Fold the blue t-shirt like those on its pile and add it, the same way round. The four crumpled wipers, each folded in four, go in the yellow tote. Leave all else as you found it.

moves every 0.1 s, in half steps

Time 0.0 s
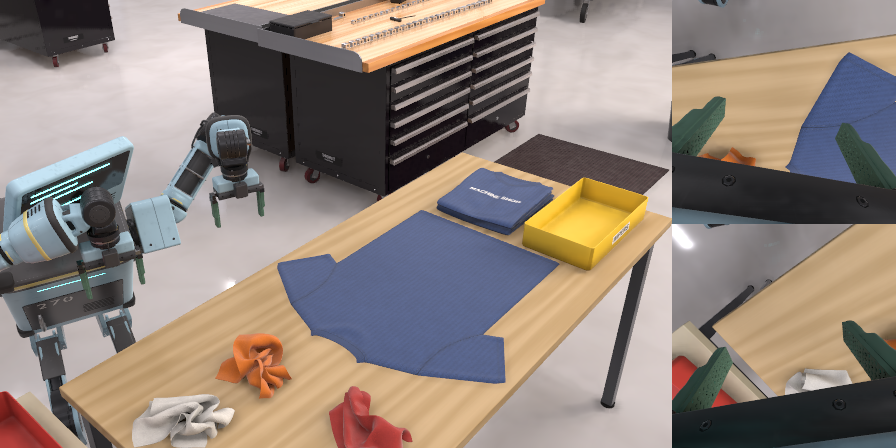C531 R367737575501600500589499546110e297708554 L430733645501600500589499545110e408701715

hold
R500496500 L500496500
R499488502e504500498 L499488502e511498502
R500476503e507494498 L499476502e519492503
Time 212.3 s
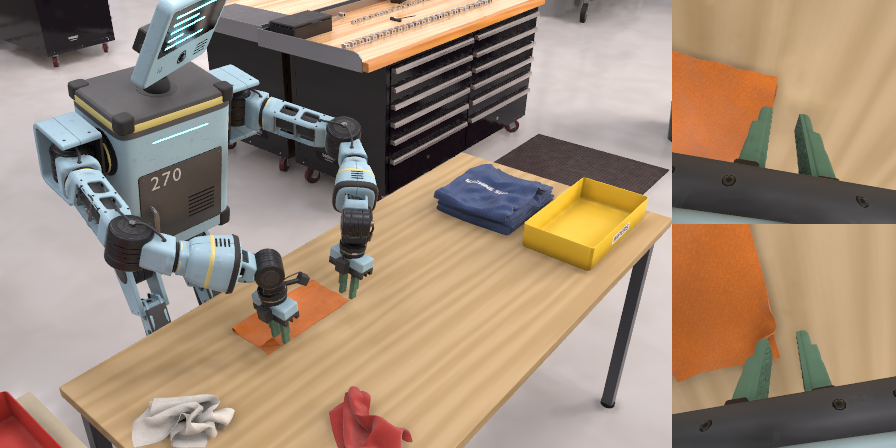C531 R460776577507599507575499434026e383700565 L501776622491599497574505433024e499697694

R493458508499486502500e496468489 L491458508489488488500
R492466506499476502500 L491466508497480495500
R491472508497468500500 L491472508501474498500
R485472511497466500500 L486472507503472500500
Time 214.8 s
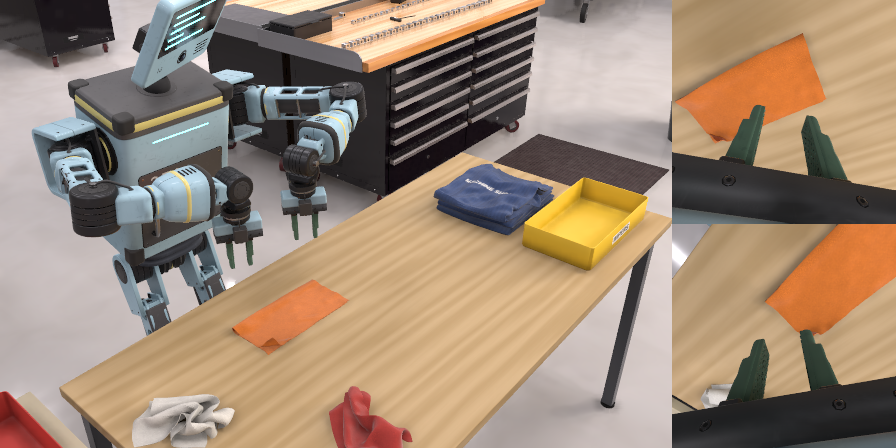C531 R436737597500600500595500532040e372674556 L474740632500600500598500519045e503674701

R473488446501488498540 L473536449500468500500
R471486445500486500540e451490480 L470542449500464500500
R473486446500486500540e454488483 L471542451500462500500
R476486449502486501527 L476540455500464500500
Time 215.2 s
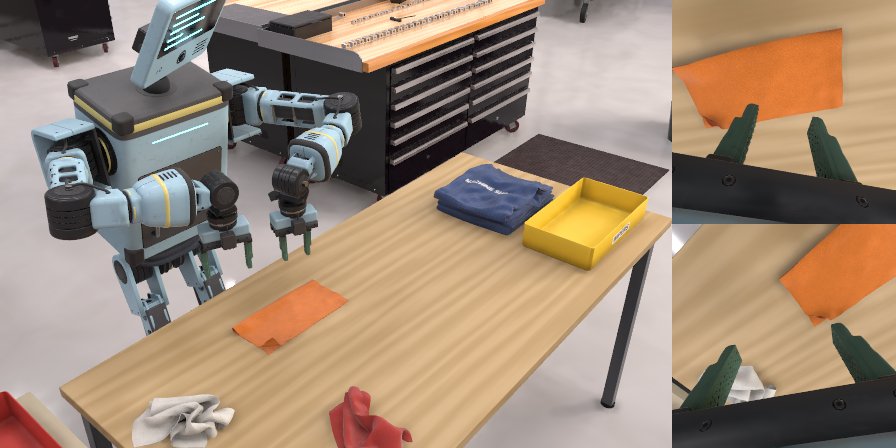C531 R430734586501600500591499542097e361672552 L468748621500600500590500543050e499678689

R474488451502486501500 L478542462499464502500
R477486453500488500500 L482538469497464500500
R479486457499488502500 L487540478498464499500
R480486459499486502500 L491544486500470500500e489520479
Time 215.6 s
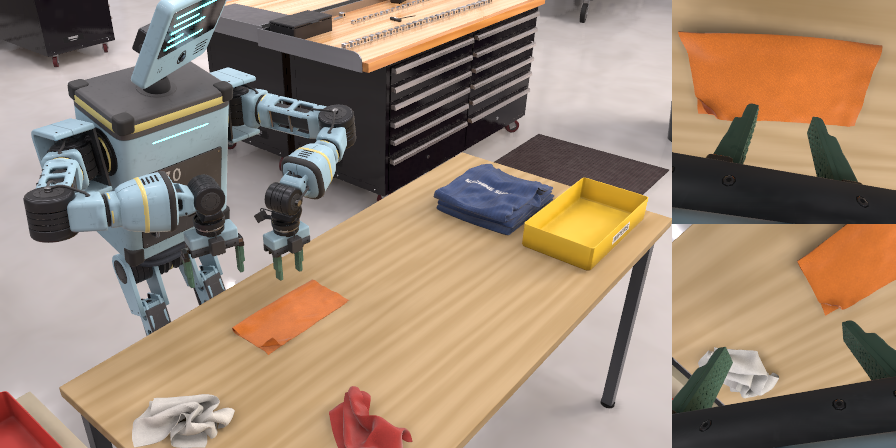C531 R425731576500600501586500550110e353672549 L464757614500600500575500566050e495684681

R480484456500482500500 L495550493500476500500
R477482450500480500500 L500556497500486500500
R477478448500478500500 L500564500
R480476450500476500500 L500568500
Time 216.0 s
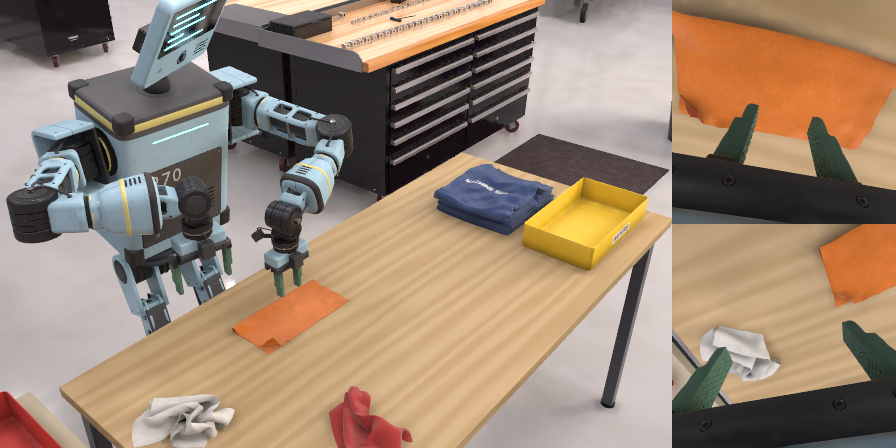C531 R420727566500600500578499563110e345671548 L464769613500600501567500574050e494691679

R485476457500476500500 L498566499
R488480468500480500500 L500554500e491526495
R492486479500486500500 L500538500e494514498
L500520500
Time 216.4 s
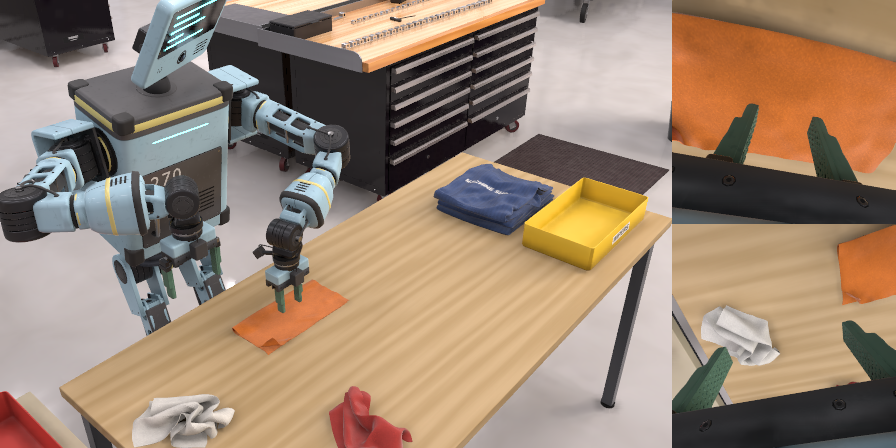C531 R417723559500600501568499574110e340670548 L464780613500600500567500574050e492697678

hold
hold
R500500500
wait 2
L500502500
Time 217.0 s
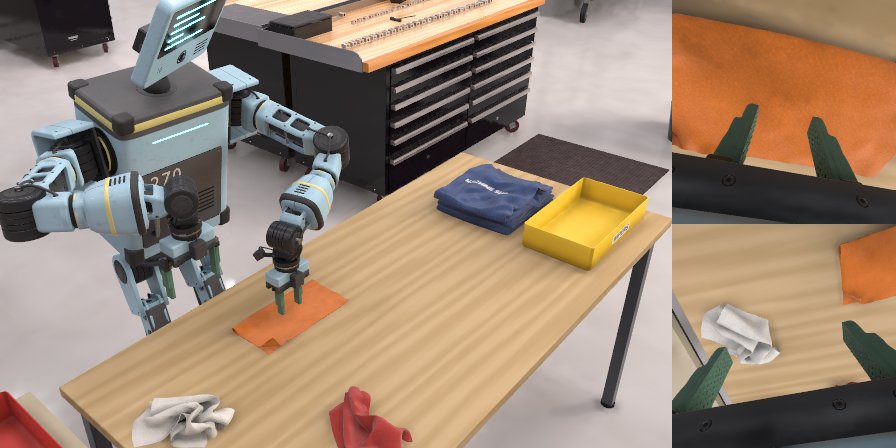C531 R417723558500600501567499574110e340670548 L464781613500600501567500574050e491697677

L500508500
L500514500
L500518500
L498518499497502500500
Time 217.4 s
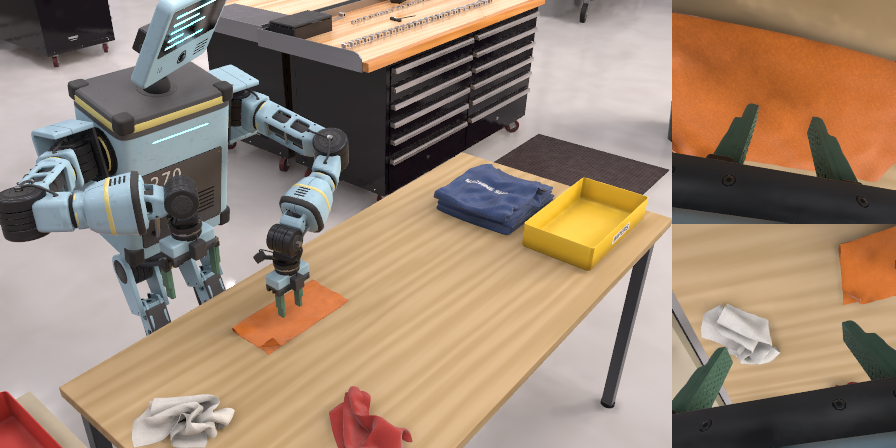C531 R417723558500600501567499574110e340670548 L464784613500600501567500574050e491699677

L497518500
L500514500
L500512500
L500506500
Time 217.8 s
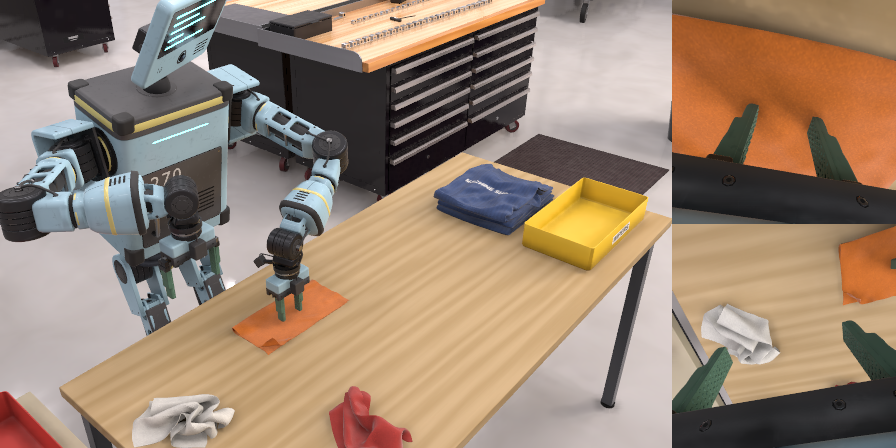C531 R417723558500600501567499574110e340670548 L463787613500600499568501574050e490701677

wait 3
L500504500
L500506500
hold
hold
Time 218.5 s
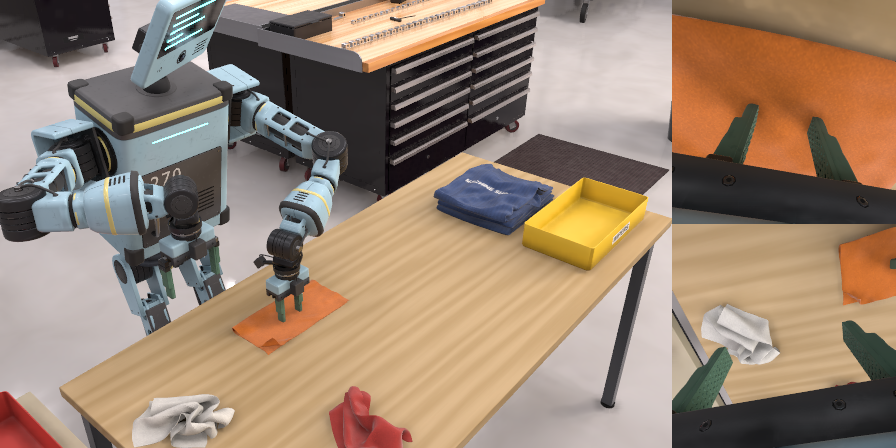C531 R417723558500600501567499574110e340670548 L463788613500600499568501574050e490701677

L500506500500500500497
hold
L500506500500500500497
hold
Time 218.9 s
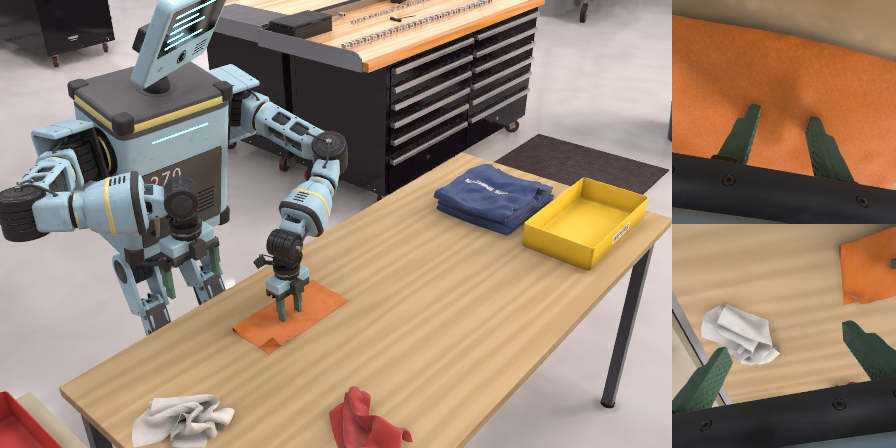C531 R417723558500600501567499574110e340670548 L463788613500600499568500574046e490701677

L502506501500500500497
hold
L500506503500500500497
hold
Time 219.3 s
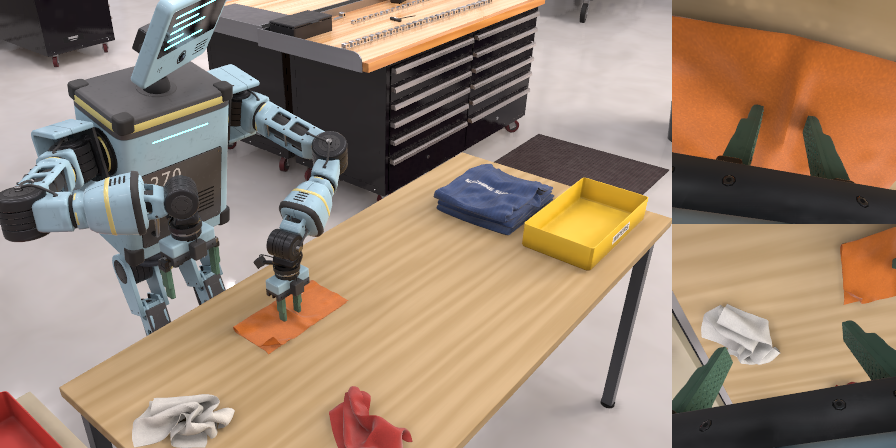C531 R417723558500600501567499574110e340670548 L463788613500600499568501574041e490701677

L500506500500500500497
hold
L499506502502500501497
hold
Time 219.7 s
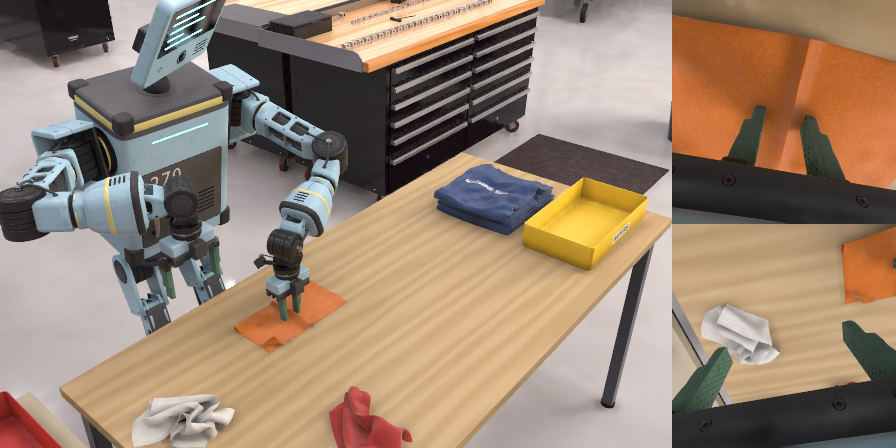C531 R417723558500600501567499574110e340670548 L463788613500600500568500574036e490701677

L500506500500500500497
hold
L500506503500500500497
hold
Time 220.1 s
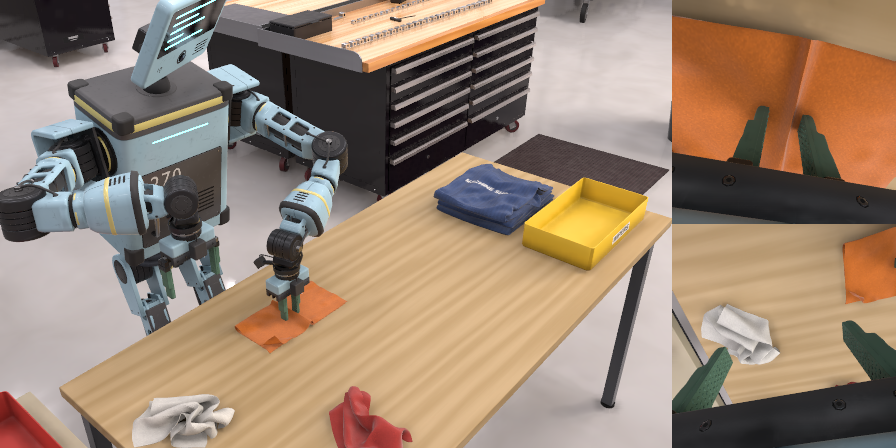C531 R417723558500600501567499574110e340670548 L463788613500600499568501574030e490701677

L500506503500500500497
hold
L500506500500500500497
hold
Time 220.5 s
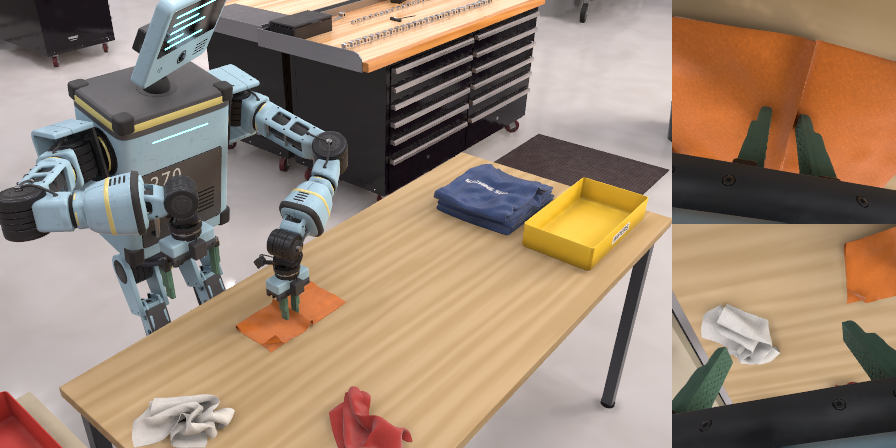C531 R417723558500600501567499574110e340670548 L464788613500600499568501574025e490701677

L499506502500500500497
hold
L500506500502500501497
hold
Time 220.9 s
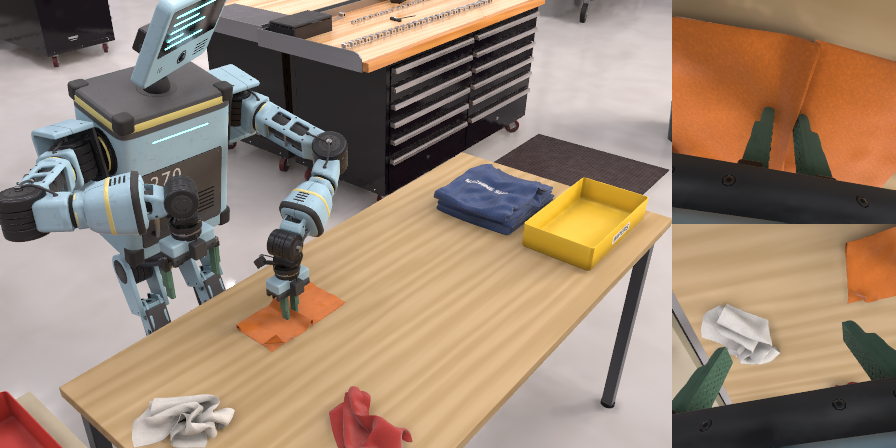C531 R417723558500600501567499574110e340670548 L463788613500600500568501574020e490701677

L499506502500500500497
hold
L500506503500500500497
hold
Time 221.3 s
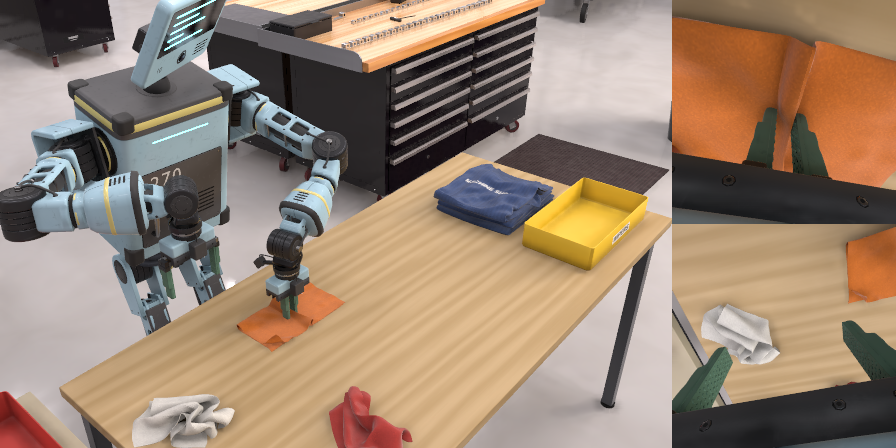C531 R417723558500600501567499574110e340670548 L463788613500600499568501574016e490701677

L502506501500500500497
hold
L500506503502500501497
hold
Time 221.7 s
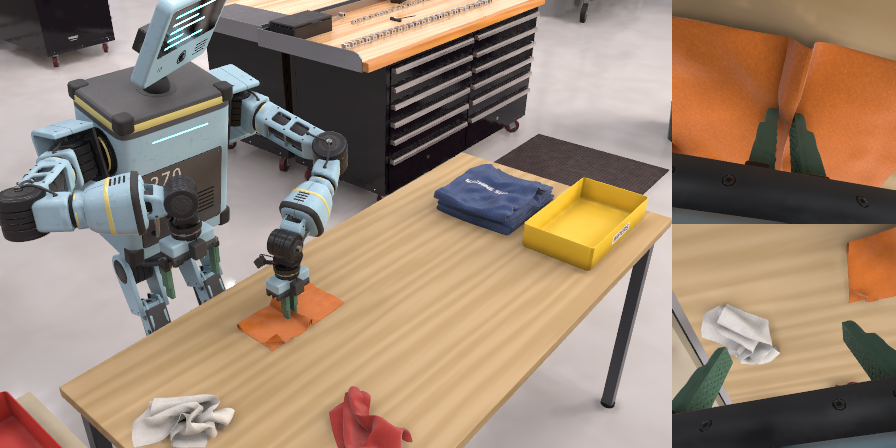C531 R417723558500600501567499574110e340670548 L463787613499600499568501574013e490701678

hold
L502506501501500498500
hold
hold
L500506503500500500493
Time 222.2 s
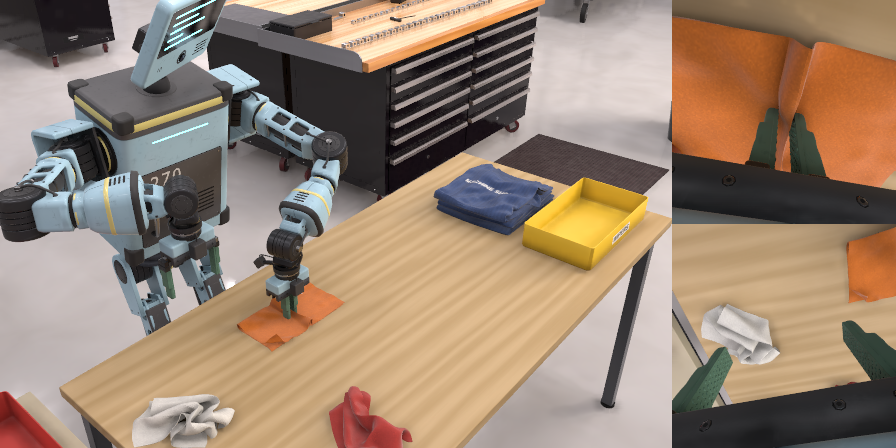C531 R417723558500600501567499574110e340670548 L463787613500600499568501574013e490701677

L500506503500500500493
L502506501500500500494
L502508501501500498495
L502508501503498500495
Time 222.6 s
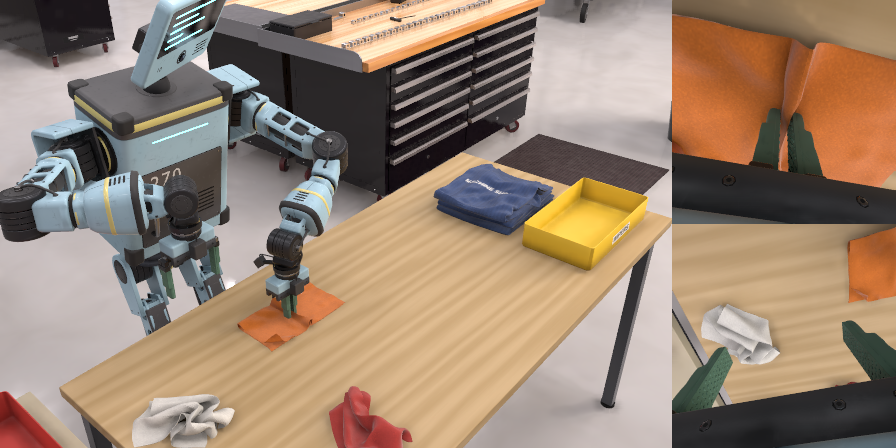C531 R417723558500600501567499574110e340670548 L463787613500600499568501574009e490701677

L502506501502500501495
L500508503500500500500
hold
hold
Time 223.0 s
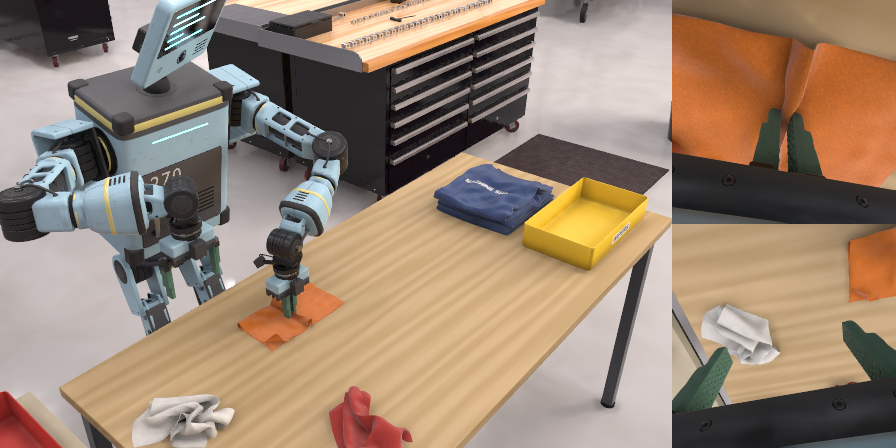C531 R417723558500600501567499574110e340670548 L463787613500600499567501574009e490701678

L502508501
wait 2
L502500501
L502492501503500500500
L502482501
